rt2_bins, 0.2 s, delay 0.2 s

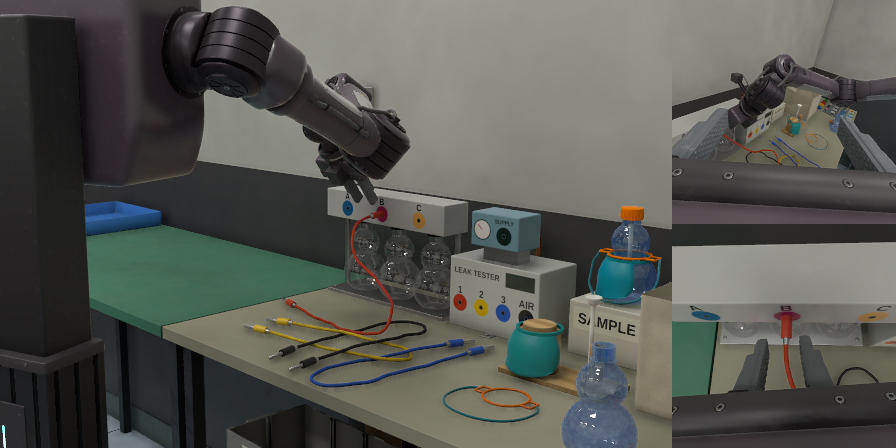R 684 -124 240, 60 -16 -78, -26 -97 0, 30. L 493 160 478, 15 -99 -7, -98 -16 13, 110. Base. Camera -958 -907 522, 87 45 -18, 46 -89 0

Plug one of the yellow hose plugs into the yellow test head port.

0 114 131 124 127 129 157 176 128 128 128 128 128 128 0 128 128 128
